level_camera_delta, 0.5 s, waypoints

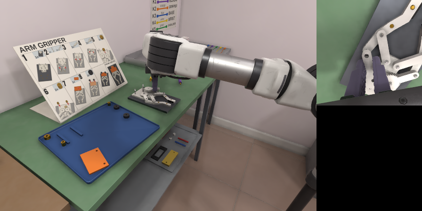R -2 421 830, 0 100 0, 15 1 -99, 13. Base. Camera 467, 2 53 85, 100 -4 0

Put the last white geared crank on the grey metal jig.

R500512500500500500487 B500500500
